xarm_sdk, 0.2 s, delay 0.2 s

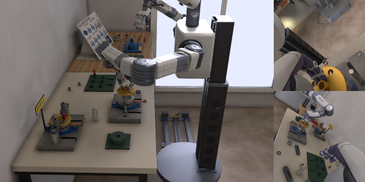R 316 -324 281, 10 29 -95, 33 89 30, 96, tips 15 -12 123, 21 106 124, 4 106 125, -13 107 122, -28 104 102. L 393 236 138, 1 0 -100, 100 1 1, 14, tips 15 -28 125, 24 -57 125, 7 -56 125, -10 -43 56, -22 -42 51. Camera 279 1551 842, 4 -88 -48, -100 -4 -1
right.set_servo_cartesian([315.5, -324.4, 280.7, 162.3, -0.1, 159.9])
right.set_gripper_position(850)
right.move_thumb(15.0, -12.1, 123.1)
right.move_index(21.1, 105.7, 124.2)
right.move_middle(4.0, 106.3, 125.3)
right.move_ring(-12.5, 106.7, 121.6)
right.move_little(-28.1, 104.4, 102.2)
left.set_servo_cartesian([393.3, 235.9, 138.2, 179.5, -0.2, 90.6])
left.set_gripper_position(123)
left.move_thumb(15.0, -27.9, 124.6)
left.move_index(23.6, -57.1, 125.2)
left.move_middle(6.8, -56.3, 125.3)
left.move_ring(-10.1, -43.3, 55.8)
left.move_little(-22.0, -41.8, 50.7)

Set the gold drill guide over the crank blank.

right.set_servo_cartesian([315.6, -324.4, 280.7, 162.3, -0.1, 159.9])
right.move_thumb(14.9, -12.0, 123.1)
left.set_servo_cartesian([392.9, 235.6, 131.5, 180.6, 0.5, 89.8])
left.set_gripper_position(2)
left.move_thumb(15.7, -42.8, 120.6)
left.move_index(22.6, -51.4, 123.2)
left.move_middle(6.0, -47.8, 121.4)
left.move_ring(-10.3, -43.5, 55.6)
left.move_little(-21.6, -41.7, 51.0)
